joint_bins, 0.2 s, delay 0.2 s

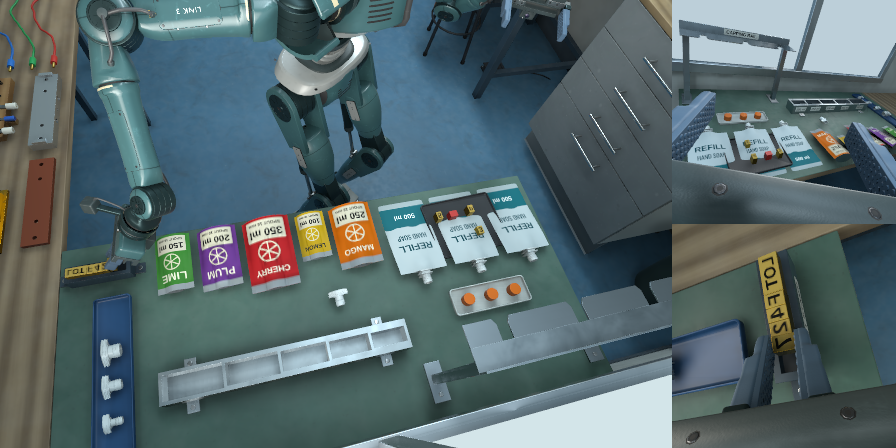R joints 83 130 -121 98 -140 58 127, -7 -749 64, -29 -59 -76, -77 61 -18, 19. L joints 9 30 11 135 -86 66 -26, 389 138 341, 42 -90 -7, -90 -43 2, 110. Torso joints 435. Base. Camera 491 -722 879, -22 38 -90, 78 63 8

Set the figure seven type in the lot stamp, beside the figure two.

125 118 128 119 139 134 118 0 128 128 128 128 128 128 128 255 128 128 128 128
